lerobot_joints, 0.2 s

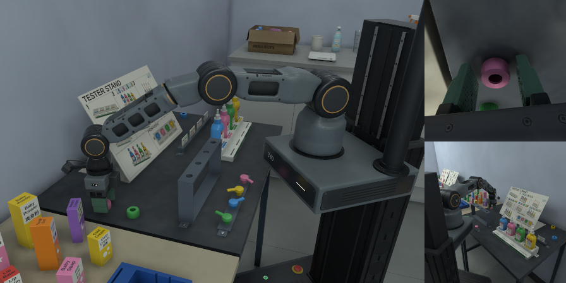R joints 8 76 45 0 59 14, 673 -80 19, 0 0 -100, -37 -93 0, 49. Torso joints 545. Base. Camera 662 788 609, -30 -85 -44, -95 32 2
{"j1.pos": 7.5, "j2.pos": 76.0, "j3.pos": 45.3, "j4.pos": 0.2, "j5.pos": 58.9, "j6.pos": 14.4, "grip.pos": 52, "t1.pos": 545.2, "forward.pos": 0.0, "left.pos": 0.0, "turn_left.pos": 0.0}

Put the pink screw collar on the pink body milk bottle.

{"j1.pos": 7.5, "j2.pos": 76.5, "j3.pos": 44.8, "j4.pos": 0.2, "j5.pos": 58.8, "j6.pos": 14.4, "grip.pos": 24, "t1.pos": 545.3, "forward.pos": -0.1, "left.pos": 0.0, "turn_left.pos": 0.0}
